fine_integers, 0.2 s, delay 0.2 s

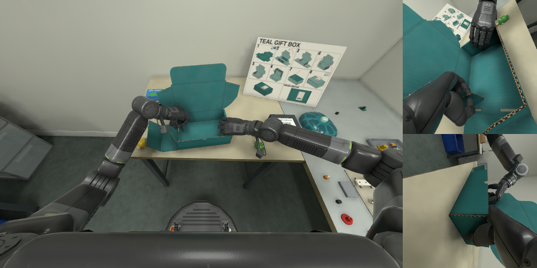R 495 -122 26, 68 14 -72, -10 99 11, 4, tips 9 37 125, 21 54 123, 5 57 123, -12 59 122, -27 61 109. L 502 93 40, 12 -3 -99, -53 84 -9, 0, tips 16 -36 107, 19 -49 108, 6 -45 61, -10 -43 56, -22 -42 51. Base. Head 0 52. Camera 89 -3 557, 57 0 -82, 0 -100 0
49534,-12209,2631,-618,23761,1749,384,941,3659,12540,2102,5403,12263,474,5681,12307,-1246,5863,12151,-2747,6051,10941,50156,9252,4010,-8532,29108,-893,0,1618,-3578,10650,1940,-4942,10776,636,-4550,6094,-996,-4267,5590,-2189,-4216,5113,0,0,0,17,9084

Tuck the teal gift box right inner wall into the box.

48930,-11617,1123,-1091,23455,1204,32,1947,7666,10572,2014,4515,11902,435,5422,12155,-1248,5451,11978,-2732,5735,10909,50167,9339,3843,-8533,29166,-904,42,2026,-5400,9528,2356,-3441,9546,630,-4483,6344,-1046,-4215,5645,-2161,-4218,5130,-10,30,10,17,9084
